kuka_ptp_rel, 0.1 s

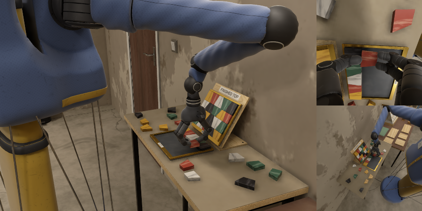R joints 80 53 -114 126 -67 -23 0, 502 -278 49, 0 0 -100, -94 34 0, 36, tips 0 -30 159, 15 29 160, -15 27 160. Torso joints 843. Base. Camera -412 -1162 669, 60 73 -33, 76 -64 -4

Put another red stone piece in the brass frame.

PTP_REL {A1 -0.14, A2 0.04, A3 -0.03, A4 -0.14, A5 0.14, A6 -0.09, A7 -0.21}
GRIP(21.0)
